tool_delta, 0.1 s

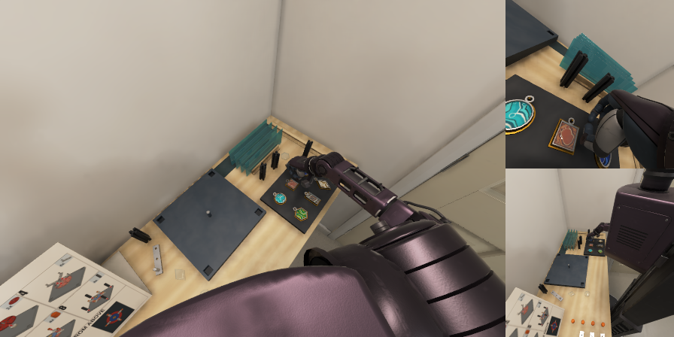R 153 658 381, -3 100 -2, -59 0 81, 0, tips 14 31 89, 16 48 90, 6 37 57, -9 35 51, -18 34 45. Base. Camera 1554, 0 85 53, 100 0 0

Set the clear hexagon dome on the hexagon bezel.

R487524495498503532523t499484501i498517501m499500503r500500504l500500502 B500500500
